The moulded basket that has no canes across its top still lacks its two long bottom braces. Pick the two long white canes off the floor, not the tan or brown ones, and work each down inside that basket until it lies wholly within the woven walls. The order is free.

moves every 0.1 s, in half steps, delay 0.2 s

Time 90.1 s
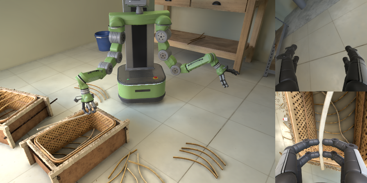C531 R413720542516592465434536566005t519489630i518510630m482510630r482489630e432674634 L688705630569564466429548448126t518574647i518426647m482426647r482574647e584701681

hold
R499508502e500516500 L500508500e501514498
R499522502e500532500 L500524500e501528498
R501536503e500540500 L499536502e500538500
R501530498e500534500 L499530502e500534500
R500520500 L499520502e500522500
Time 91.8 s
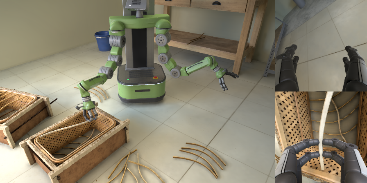C531 R413738542516592465434536566005t519489630i518510630m482510630r482489630e432684635 L688712630569564466429548448126t518574647i518426647m482426647r482574647e584708681

R500602500
R499596502499500502500i501473478r501527480
R500584500
R500574500
R500562500
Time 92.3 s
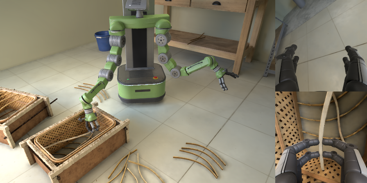C531 R413763543516593466434536566005t519489630i518510630m482510630r482489630e432689634 L688712630569564466429548448126t518574647i518426647m482426647r482574647e584708681

R500552500
R500540500
R500528500t499513491i501478484m501479486r501522486
R502516501t500505497i500492495m500492496r500508496
R500506500t500499500i500500501m500499500r500500501
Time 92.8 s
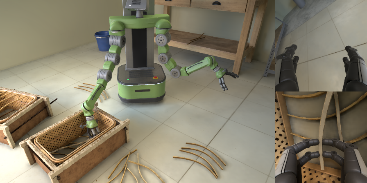C531 R413778543516593466434536566005t519489630i518510630m482510630r482489630e430687629 L688712630569564466429548448126t518574647i518426647m482426647r482574647e584708681

Ri500501500m500501500r500499500
Rt500498500i500502500m500502500r500498500
Rt500498499i500502499m500502499r500498499
Rt500494499i500506499m500506499r500494499
Rt500493500i500509500m500509500r500492500
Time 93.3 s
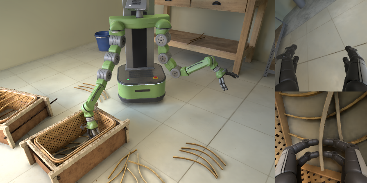C531 R413779542516592465434536566009t519487630i518512631m482512631r482487631e429686628 L688712630569564466429548448126t518574647i518426647m482426647r482574647e584708681

Rt500494501
hold
hold
hold
R502480501
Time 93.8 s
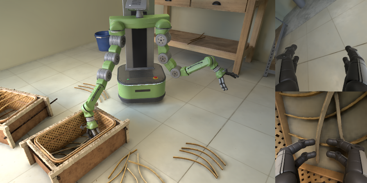C531 R413779542516592465434536566026t519479630i518521631m482521630r482479630e429686628 L688712630569564466429548448126t518574647i518426647m482426647r482574647e584708681

R500460500
R500436500
R498418499502500501500
R497398496503500506500
R497384494502502508500e513490510
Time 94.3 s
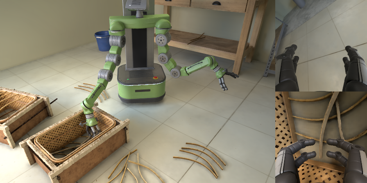C531 R413770542515592465434536566026t519479631i518521631m482521630r482479630e431689632 L688712630569564466429548448126t518574647i518426647m482426647r482574647e584708681

R497372494498502512500e517494514
R497368496492504518500t500498500i500502500m500502500r500498500
R497372496488504521500t500492500i500508500m500508500r500492500
R499382497484504521500t500488503i500513504m500513504r500487504
R499392497485504519500t500487508i500514508m500514508r500486508
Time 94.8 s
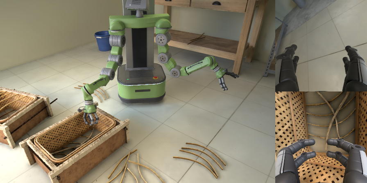C531 R412739541503592462431530566029t519478631i518522631m482522631r482478630e435688637 L688712630569564466429548448126t518574647i518426647m482426647r482574647e584708681

R501402498486504517500i500510507m500510507r500490507
R501414498487504516500t500496504
R500430500488502514500
R498458499
R500484500496500503500
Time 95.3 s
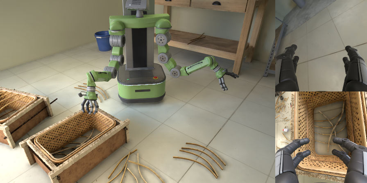C531 R412714540488586450429527565059t519463638i518538639m482538638r482462638e440687641 L688712630569564466429548448126t518574647i518426647m482426647r482574647e584708681

hold
Rt500499500
hold
hold
hold
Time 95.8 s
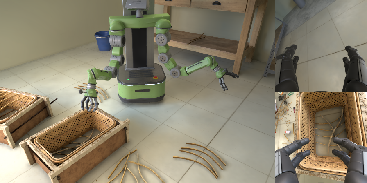C531 R412711540486584448428527564059t519463638i518538639m482538639r482462638e440686641 L688712630569564466429548448126t518574647i518426647m482426647r482574647e584708681

hold
hold
hold
hold
hold
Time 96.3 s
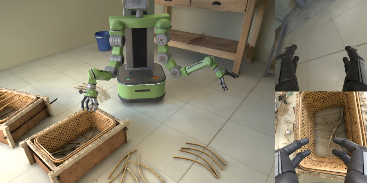C531 R412711540486584448428527564060t519462639i518538639m482538639r482462638e440686641 L688712630569564466429548448126t518574647i518426647m482426647r482574647e584708681

done
